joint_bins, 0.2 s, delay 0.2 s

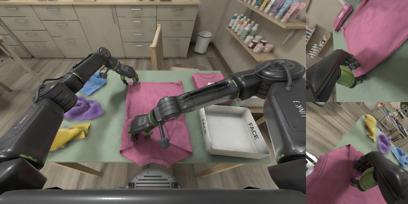R joints 90 24 -112 122 66 -36 19, 297 51 19, 0 -1 -100, 2 100 -1, 30, tips 14 24 124, 21 69 125, 4 69 125, -13 70 122, -28 72 110. L joints 73 19 -68 38 103 -71 -85, 639 142 18, 17 0 -99, 2 100 1, 27, tips 15 -26 125, 21 -68 126, 4 -68 126, -13 -69 122, -28 -71 109. Torso joints 361. Base. Head 0 52. Camera 99 0 523, 61 0 -79, 0 -100 0

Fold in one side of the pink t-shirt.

128 128 128 128 128 128 128 81 128 128 128 128 128 128 128 129 128 128 128 128 128 128 128 128 127 128 127 128 128 127 73 128 128 128 128 128 128 128 128 128 128 128 128 128 128 128 128 128 128 128 128 128
